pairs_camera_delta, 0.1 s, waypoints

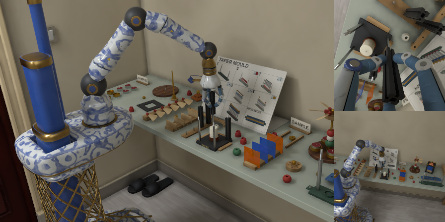R 204 -32 1764, 12 88 46, 74 -39 55, 14, tips 0 -13 145, 14 8 147, -14 8 146. Base. Camera 891, -8 -90 -42

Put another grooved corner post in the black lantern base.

position x=+1 y=+16 z=+7 grip=-14 thumb thumb_x=+0 thumb_y=+10 thumb_z=-5 index index_x=-20 index_y=-8 index_z=-11 middle middle_x=+21 middle_y=-7 middle_z=-11 | base forward=+0 left=+0 turn_left=+0.0
